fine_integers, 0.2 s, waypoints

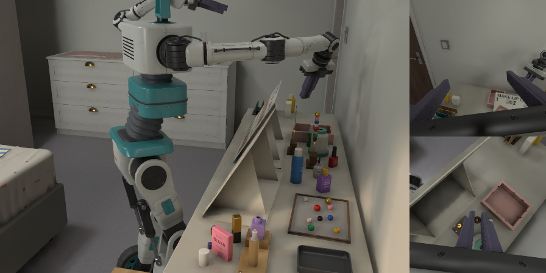R 637 -156 242, 1 46 -89, 100 -2 0, 14. L 444 255 570, 89 -35 -29, -32 -94 14, 128. Base. Camera -428 -1552 640, 38 87 -33, 92 -40 1
63712,-15612,24236,-19764,-19430,-4769,1411,44404,25502,57016,22868,-2585,16465,12800,0,0,0

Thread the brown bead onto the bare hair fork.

63772,-15600,24212,-19770,-19427,-4795,4,44407,25486,57027,22858,-2590,16463,12800,-21,-8,3
